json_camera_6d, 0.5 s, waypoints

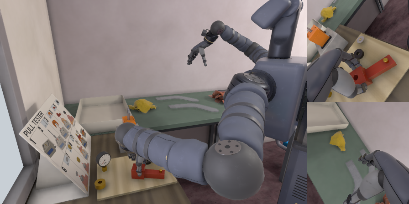R 262 -233 1118, 1 95 32, -70 -22 68, 96, tips 15 -12 123, 21 106 124, 4 106 125, -13 107 122, -28 104 102. L -47 248 702, 1 95 32, -11 32 -94, 36, tips 15 -19 124, 23 -71 126, 6 -71 125, -10 -40 60, -21 -40 54. Base. Camera 505, -1 -95 -32
{"right": {"position": [0.262, -0.233, 1.118], "rotation": [-0.713, 0.231, -0.662, -0.701, -0.221, 0.678], "gripper": 0.096, "thumb": [0.015, -0.012, 0.123], "index": [0.021, 0.106, 0.124], "middle": [0.004, 0.106, 0.125], "ring": [-0.013, 0.107, 0.122], "little": [-0.028, 0.104, 0.102]}, "left": {"position": [-0.047, 0.248, 0.702], "rotation": [0.993, 0.027, -0.112, -0.115, 0.318, -0.941], "gripper": 0.036, "thumb": [0.015, -0.019, 0.124], "index": [0.023, -0.071, 0.126], "middle": [0.006, -0.071, 0.125], "ring": [-0.010, -0.040, 0.060], "little": [-0.021, -0.040, 0.054]}, "base": [0.000, 0.000, 0.000]}

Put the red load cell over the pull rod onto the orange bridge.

{"right": {"position": [0.262, -0.233, 1.118], "rotation": [-0.713, 0.231, -0.662, -0.701, -0.221, 0.678], "gripper": 0.096, "thumb": [0.015, -0.012, 0.123], "index": [0.021, 0.106, 0.124], "middle": [0.004, 0.106, 0.125], "ring": [-0.013, 0.107, 0.122], "little": [-0.028, 0.104, 0.102]}, "left": {"position": [-0.060, 0.174, 0.720], "rotation": [0.980, -0.092, 0.178, 0.199, 0.313, -0.929], "gripper": 0.022, "thumb": [0.018, -0.046, 0.118], "index": [0.022, -0.058, 0.123], "middle": [0.005, -0.058, 0.121], "ring": [-0.010, -0.042, 0.056], "little": [-0.021, -0.042, 0.051]}, "base": [0.000, 0.000, 0.000]}
